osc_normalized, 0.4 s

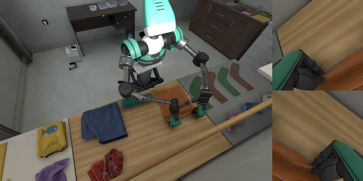R 567 -124 822, -32 15 -93, 92 -16 -35, 0, tips 15 34 125, 21 49 125, 1 50 126, -13 47 122, -28 49 110. L 599 52 823, -35 -4 -94, -93 16 34, 1, tips 16 -35 125, 22 -50 126, 3 -51 125, -13 -47 122, -28 -49 109. Base. Camera 767 -583 1738, -52 31 -80, 51 86 1

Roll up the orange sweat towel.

[-0.005, -0.002, -0.016, 0.000, 0.000, 0.000, 1.00, 0.000, 0.000, 0.000, 0.000, 0.000, 0.000, 0.000, 0.000, 0.000, 0.000, 0.000, 0.000, 0.000, 0.000, 0.000, 0.000, -0.001, -0.014, 0.000, 0.000, 0.000, 1.00, 0.005, -0.006, 0.004, 0.000, 0.009, -0.005, 0.000, 0.000, 0.000, 0.000, 0.000, 0.000, 0.000, 0.000, 0.000, 0.000, 0.000, 0.000]
